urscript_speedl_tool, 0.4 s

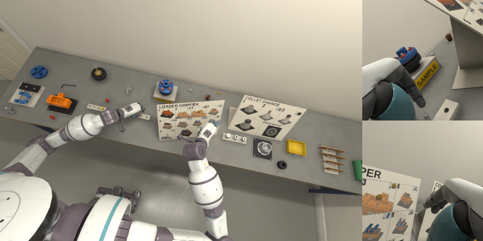R 254 923 291, 23 94 26, 63 -35 69, 119, tips 21 -14 152, 30 130 154, 6 130 155. L -162 1096 460, 21 95 21, -68 30 -67, 12, tips 22 -35 153, 24 -81 155, 8 -54 93. Base. Camera 1169, 10 93 35, 99 -11 0

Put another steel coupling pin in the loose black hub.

speedl(in_tool([0.000, 0.000, 0.000, 0.00, 0.00, 0.00]), a=5) # right
rq_move(0) # right
set_thumb([0.000, 0.000, 0.000]) # right
set_index([0.000, 0.000, 0.000]) # right
set_middle([0.000, 0.000, 0.000]) # right
speedl(in_tool([0.002, 0.007, 0.020, 0.00, 0.00, 0.00]), a=5) # left
rq_move(230) # left
set_thumb([0.000, 0.000, 0.000]) # left
set_index([0.000, 0.000, 0.000]) # left
set_middle([0.000, 0.000, 0.000]) # left
set_base([0.000, 0.000, 0.000])
